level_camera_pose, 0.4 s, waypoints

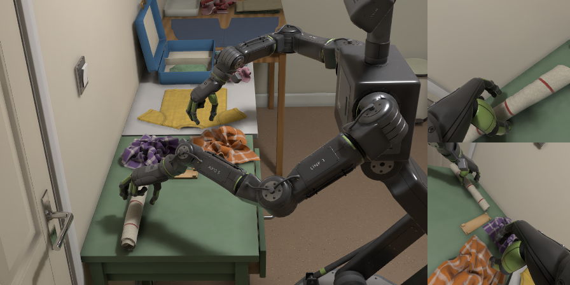R -62 894 1726, -1 100 0, -95 -1 -31, 35, tips 15 22 124, 24 71 125, 6 72 125, -10 40 66, -21 39 60. L -252 986 1407, -30 95 0, 95 30 -3, 64, tips 15 -7 124, 24 -86 125, 6 -87 125, -10 -40 66, -22 -39 60. Base. Camera 1828, -2 50 87, 100 3 0
R485724681499600500405499469035t500500500i500500500m500500500r500500500l500500500 L437746602470595500595530497064t500500500i500500500m500500500r500500500l500500500 B500500500

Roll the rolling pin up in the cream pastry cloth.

R485724682499600500405499469034t500499500i500501500 L434755602470595500595530498064i500501500r500500501l501500500
